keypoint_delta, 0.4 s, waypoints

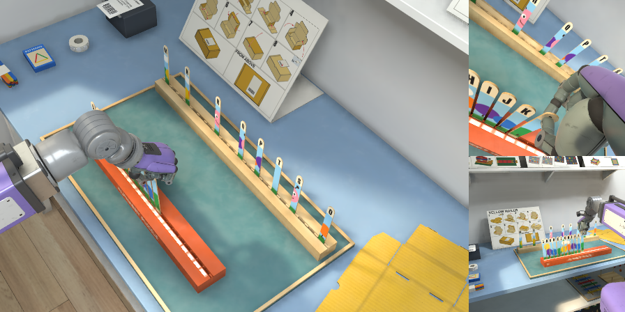R -127 950 724, -5 100 -4, 86 6 51, 0, tips 17 40 103, 20 51 102, 7 33 70, -8 28 64, -17 31 56. Base. Camera 1101, 3 77 64, 100 -4 0

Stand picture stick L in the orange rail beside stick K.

R500512500497500497505500502t503516489i503487489m500500501r500500500l501500501 B500500500
